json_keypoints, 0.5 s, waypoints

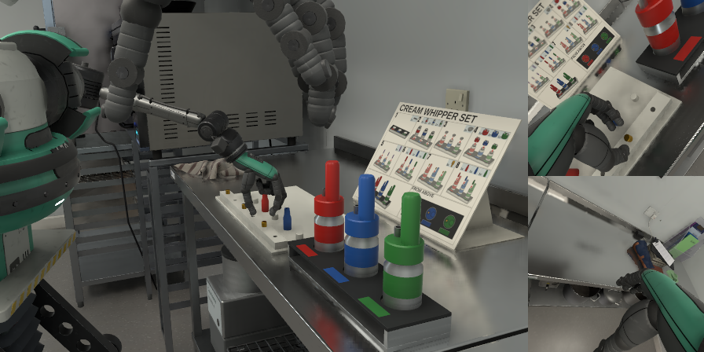R 339 -403 398, -1 0 -100, 98 -19 -1, 96, tips 15 -12 123, 21 106 124, 4 106 125, -13 107 122, -28 104 102. L 400 413 66, 0 0 -100, -100 5 0, 29, tips 15 -24 124, 24 -68 126, 6 -68 125, -10 -40 66, -21 -39 59. Base. Camera 351 -692 426, 5 97 -25, 100 -6 -3
{"right": {"points": [340.1, -403.0, 517.5, 282.3, -392.3, 397.9, 396.2, -414.4, 397.1], "thumb": [15.0, -12.0, 123.1], "index": [21.1, 105.6, 124.2], "middle": [4.0, 106.3, 125.3], "ring": [-12.5, 106.7, 121.6], "little": [-28.1, 104.4, 102.2]}, "left": {"points": [399.6, 413.0, 185.5, 375.2, 414.2, 65.5, 424.1, 411.7, 65.5], "thumb": [15.2, -24.1, 124.0], "index": [24.0, -67.7, 125.6], "middle": [5.8, -68.4, 125.3], "ring": [-10.4, -39.8, 66.3], "little": [-21.4, -39.3, 59.3]}, "base": [0.0, 0.0, 0.000]}

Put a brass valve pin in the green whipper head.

{"right": {"points": [340.9, -402.9, 516.9, 283.1, -392.2, 397.3, 396.9, -414.2, 396.5]}, "left": {"points": [399.7, 413.0, 159.5, 380.0, 414.0, 39.5, 419.4, 411.9, 39.5], "thumb": [15.3, -31.6, 123.1], "index": [22.9, -61.1, 124.6], "middle": [5.8, -62.0, 124.3], "ring": [-10.4, -39.8, 65.3], "little": [-21.1, -39.4, 59.3]}, "base": [0.0, -0.1, 0.000]}
